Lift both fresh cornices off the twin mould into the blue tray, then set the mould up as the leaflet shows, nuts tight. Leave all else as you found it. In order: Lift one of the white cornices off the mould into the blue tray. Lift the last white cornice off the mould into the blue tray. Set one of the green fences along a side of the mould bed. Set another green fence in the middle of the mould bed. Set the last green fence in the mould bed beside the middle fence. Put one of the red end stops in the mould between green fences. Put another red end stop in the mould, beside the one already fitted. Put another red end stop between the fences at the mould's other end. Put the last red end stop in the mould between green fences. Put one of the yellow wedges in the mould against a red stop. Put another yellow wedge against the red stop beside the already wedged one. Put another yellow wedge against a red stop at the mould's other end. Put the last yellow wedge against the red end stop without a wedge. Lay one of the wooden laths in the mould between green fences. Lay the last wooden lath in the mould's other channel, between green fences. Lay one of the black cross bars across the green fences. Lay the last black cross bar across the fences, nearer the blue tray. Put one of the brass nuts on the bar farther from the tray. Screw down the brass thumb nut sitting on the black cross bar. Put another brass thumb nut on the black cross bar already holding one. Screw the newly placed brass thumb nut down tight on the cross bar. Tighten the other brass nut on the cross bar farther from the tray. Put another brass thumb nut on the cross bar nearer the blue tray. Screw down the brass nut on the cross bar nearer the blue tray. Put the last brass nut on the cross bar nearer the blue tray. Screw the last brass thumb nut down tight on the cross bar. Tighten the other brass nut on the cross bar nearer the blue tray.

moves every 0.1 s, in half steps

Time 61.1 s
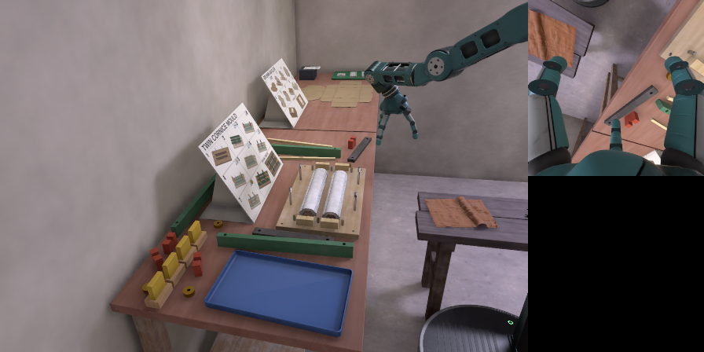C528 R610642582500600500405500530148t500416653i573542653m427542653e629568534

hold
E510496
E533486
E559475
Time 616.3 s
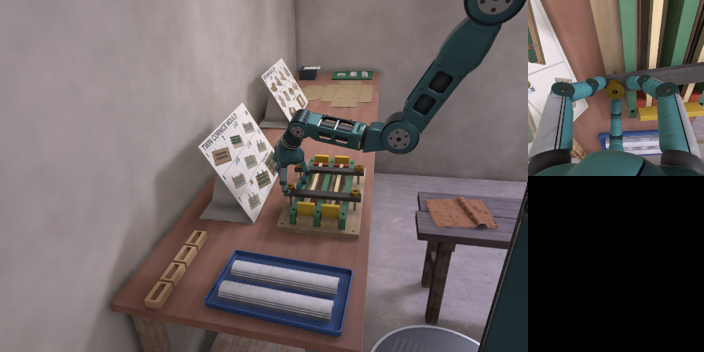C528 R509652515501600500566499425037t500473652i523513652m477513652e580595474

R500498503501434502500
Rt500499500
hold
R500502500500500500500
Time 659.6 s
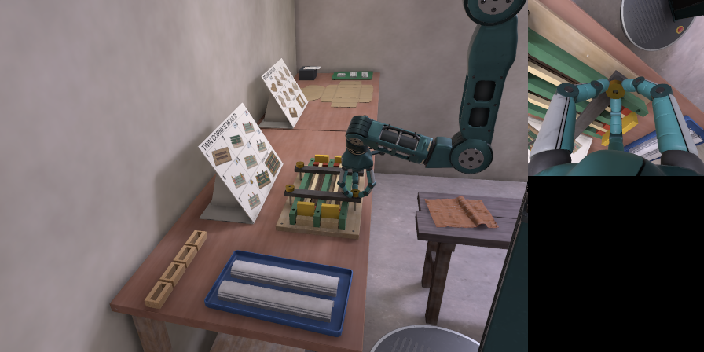C528 R559653500500600500484500401022t500480651i516509651m484509651e617603458

R501498502500498500500t500510496i488493494m513492494
R501498502500490500500t500499500i500500501m500500501
R503498500500480500500t500499500i501500500m499500500
R503498500500454500500t500498499i501501499m499501499
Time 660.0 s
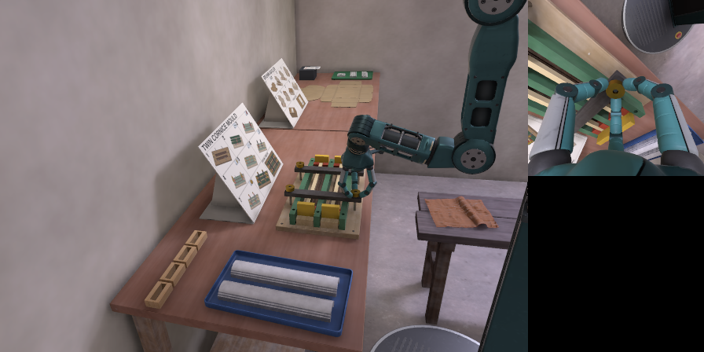C528 R559653500500600500491500400026t500478652i518510652m482510652e618603457

R501500502500434500500t500498500i501501499m499501499
R501500502500448500500t500497499i502501499m498501499
R500500500t500498500i502501500
Rt500499500
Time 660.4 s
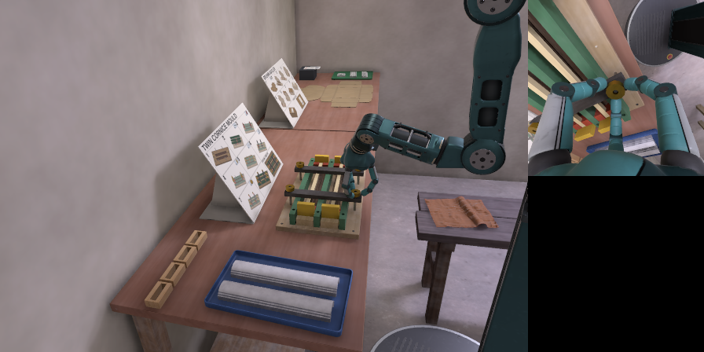C528 R559653501500600500523500403031t500475651i520512651m480512651e622603455

Rm498501500
Rt500499502i501500502m500500502
Rt500505501i496497501m505497501
R500500500500502500500t500502501i500500501m500500501
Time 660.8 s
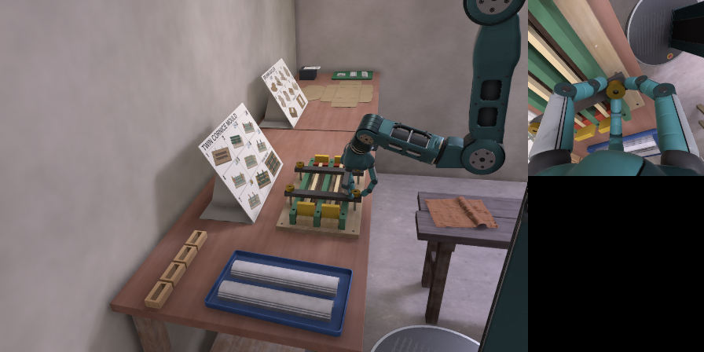C528 R559653500500600500523500403029t500477652i519511652m481511652e622603455

R500500500500504500500t500509497i490494496m510494496
R500500500500508500500t500518491i477487487m522487487
R500500500500516500500t500521489i474485483m526485483
R500498500500526500500i475486484
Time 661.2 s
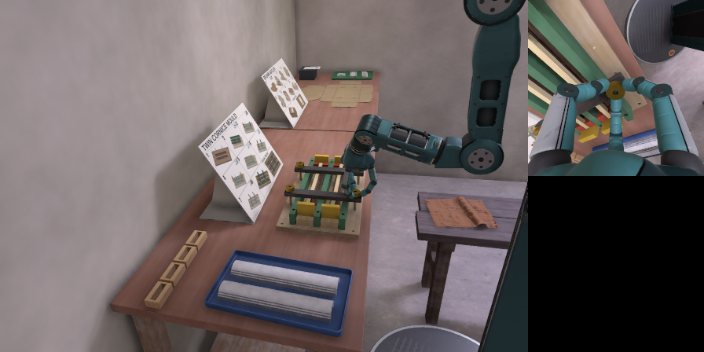C528 R559653500500600500517500401023t500480651i517510651m483510651e622603455

R499498498500546500500t500522488i473484481m528484480
R498498501500564500500t500525486i470483478m530482478
R498498501500574500500t500527484i468481475m532481475
R500498503500578500500
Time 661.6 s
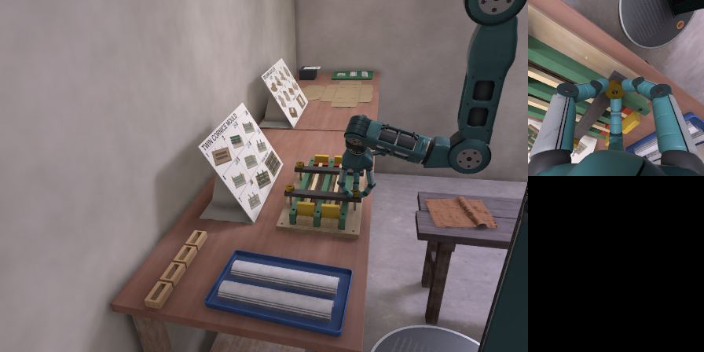C528 R559653500500600500471500404021t500479651i516509651m484509651e616603458

R501498502500578500500i469482476
R503498503500572500500m531482476
R503498503499548498500
hold
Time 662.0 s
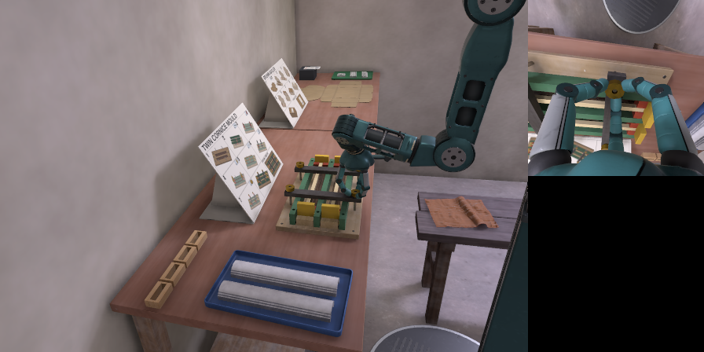C528 R559653500500600500436500423021t500479651i515509651m485509651e609603461

hold
hold
R504498502500502500500t500515493i483490490m517490490
R504498502500500500500t500499500i499500500m501500500
R504498502500492500500i501500500m499500500
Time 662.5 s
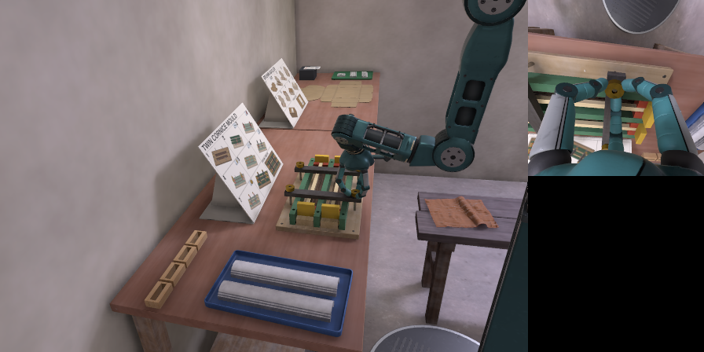C528 R559653500500600500437500422023t500478652i516509651m484509651e608603461

R505498503500482500500t500499500i501501500m499501500
R503500503498458501500t500499499i501501499m499501499
R501500502498436501500t500497499i501501499m499501499
R503500500500422500500t500498500i501501499
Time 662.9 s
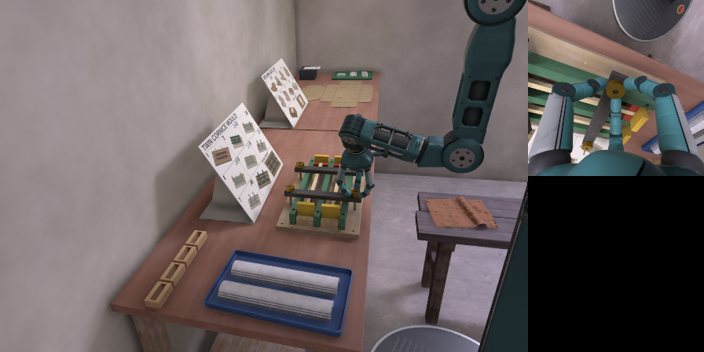C528 R559653500500600499466499406029t500475651i519511651m481511651e613603460

R503500500500420500500
R500500500500420500500
R500500500501426502500
R500500500501452502500
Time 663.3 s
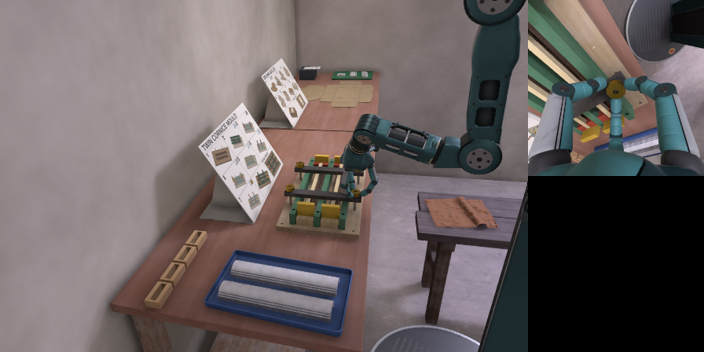C528 R559653500500600500520500402030t500475652i519511650m481511651e621603456

hold
hold
hold
Rt500504501i499499502m501499502
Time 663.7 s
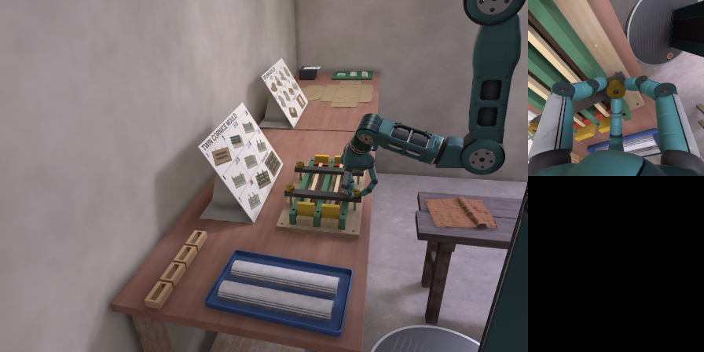C528 R559653500500600500523500403030t500475652i520511651m481511651e622603455

R502500499500502500500t500509501i494497502
R502500499500504500500t500506501
R500500500500508500500t500502500i501500500m504498500
R500502500500516500500t500503499i498499499m502499499
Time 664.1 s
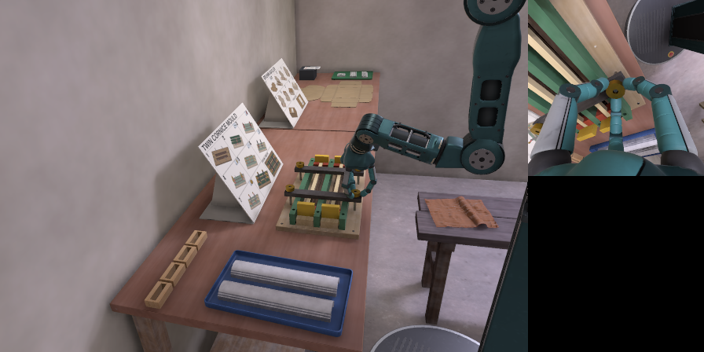C528 R559652500500600500519500402026t500479653i519511653m481511653e622603455

R500502500500528500500t500514493i484491491m515491492
R500500500499546498500t500523488i473484483m525485484
R500500500499564498500t500526486i471483480m528484481
R500500500500574500500t500527484i469482477m531482478
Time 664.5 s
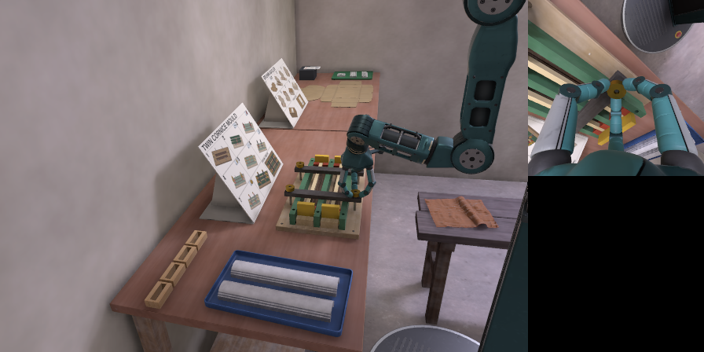C528 R559653501500600500484500401022t500482652i518510652m484509651e618603457

R503500497500576500500t500529483i465479473m532481476
R503498495500578500500t500529482i462478470m533481474
R497498497500572500500t500528483i464479472m535480473
R494500499500548500500i467481473m537479472
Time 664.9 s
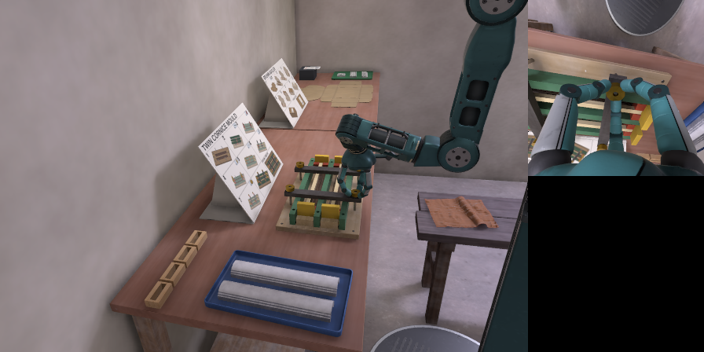C528 R560653500500600500439500421021t500483651i514508651m480511652e610603461

R493500501499522498500
hold
hold
R494498502500498500500t500521488i474485482m530483481
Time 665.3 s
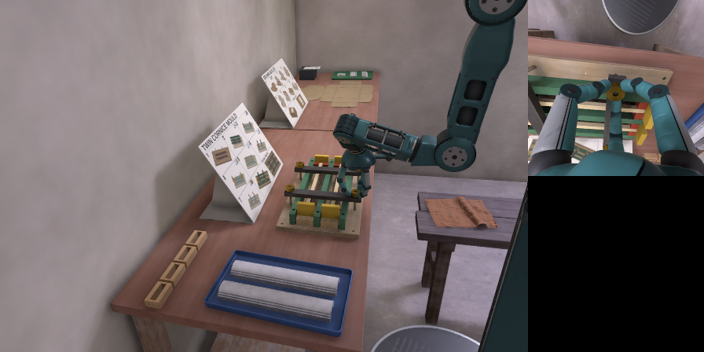C528 R560653500501600500437500423021t500483651i514508651m480511652e609603461

R494498502500494500500t500508497i490495495m511493495
R493496501500492500500t500499500i501500500m500500501
R493492501500490500500t500499500m499500500
R494478502498488501500t500498500i501501500m499501500
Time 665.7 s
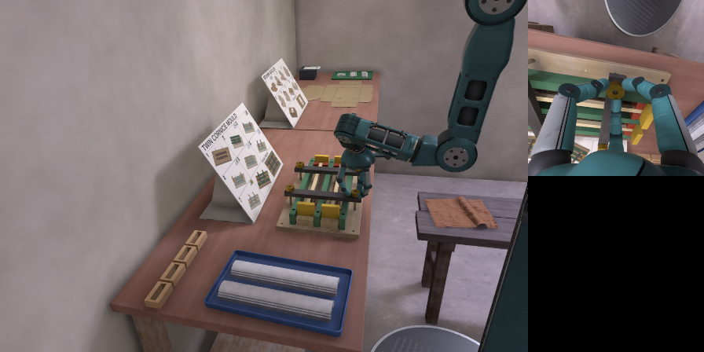C528 R560652500501600500443500418026t500480652i517510653m479512653e609603461

R496466501500488503500t500499499i501500499m498501499
R498472501t500495499i505503499m495503500
R502490499t500494500i506504500m496502500
Rt500494501m498501500
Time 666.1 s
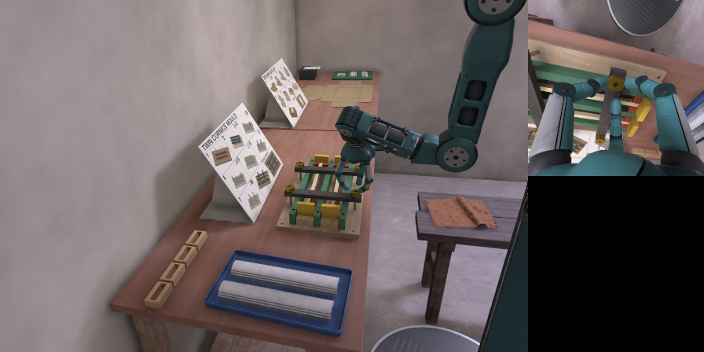C528 R559647500499600500446500416034t500476652i521512652m476514653e610603461

Ri503502501
R500500500t500496501i503502501m499501500
R500496500t500492500i508504500m494504500
R500490500t500489500i510506500m491505500
R500478500500496500500
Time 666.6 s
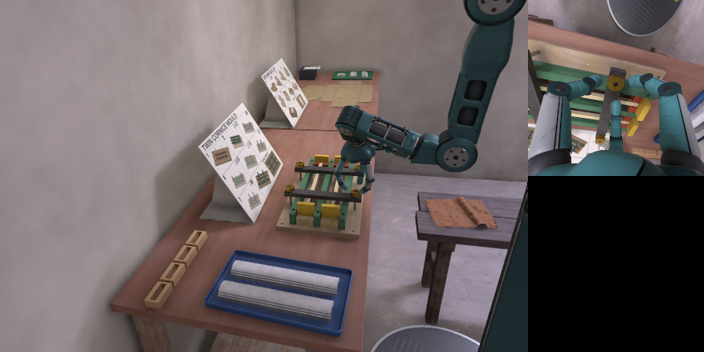C528 R559647500500600500446500416050t500466653i528516652m471517653e610603461

R498466501500492500500
R498458501500482500500
R500458500500474500500
R502458499502468499500
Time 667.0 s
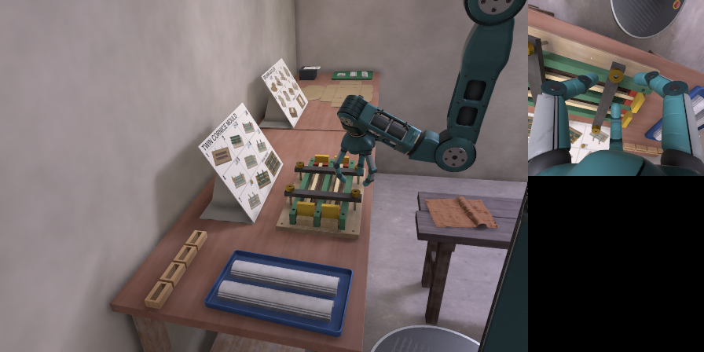C528 R559639501500600500456500410060t500462653i533519653m467519653e609603461

R500458500502466499500
R500460500500464500500
R500460500500466500500
R500464500500468500500
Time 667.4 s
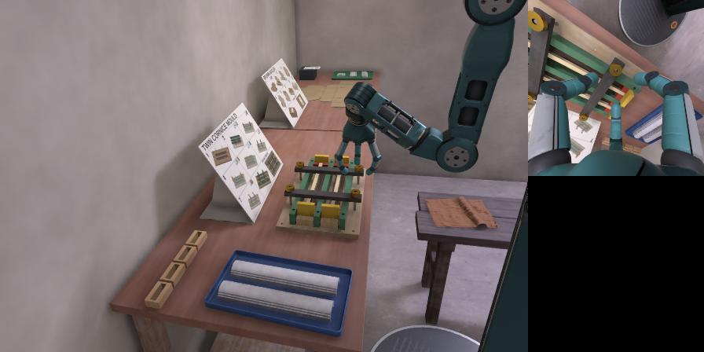C528 R559631500500600500477500403060t500462653i533519653m467519653e610603461

R498466501500472500500
R500476500500480500500
R500488500500488500500
R500496500
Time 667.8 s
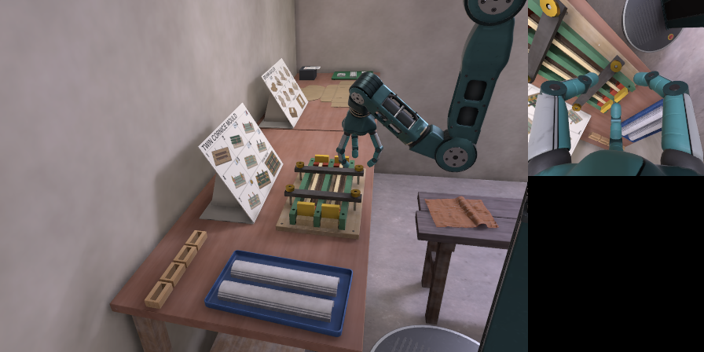C528 R559625500500600500495500400060t500462653i533519653m467519653e609603461

hold
hold
hold
hold
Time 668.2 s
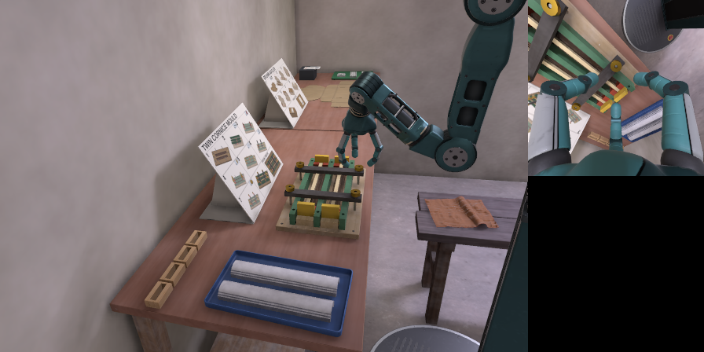C528 R559625500500600500495500400060t500462653i533519653m467519653e609603461

hold
hold
hold
hold
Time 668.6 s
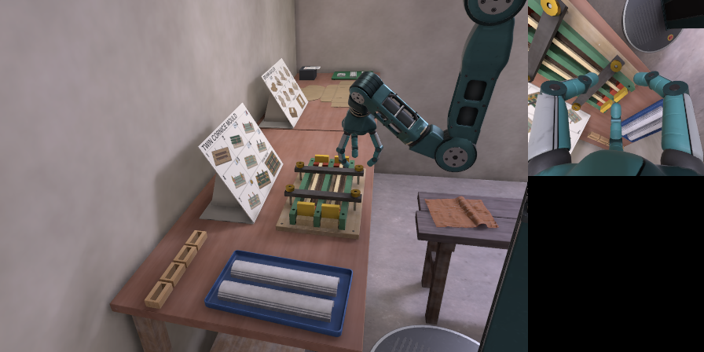C528 R559625500500600500495500400060t500462653i533519653m467519653e609603461

done
